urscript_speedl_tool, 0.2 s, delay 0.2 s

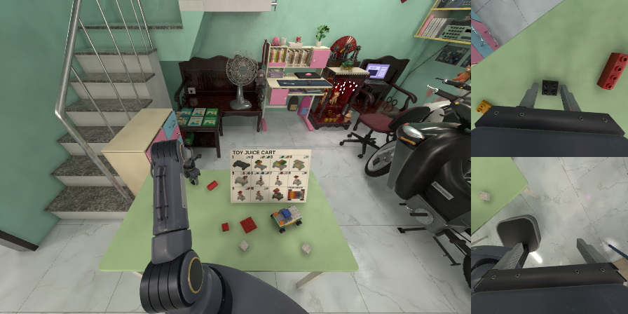R 504 491 -34, 0 100 1, 87 1 -50, 110. L -261 772 619, 0 100 0, 81 0 -58, 46. Base. Camera 1506, 0 68 74, 100 0 0

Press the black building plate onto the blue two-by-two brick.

speedl(in_tool([0.000, 0.000, 0.000, 0.00, 0.00, 0.00]), a=5) # right
rq_move(0) # right
speedl(in_tool([0.000, 0.000, 0.000, 0.00, 0.00, 0.00]), a=5) # left
rq_move(210) # left
set_base([0.000, 0.000, 0.00])
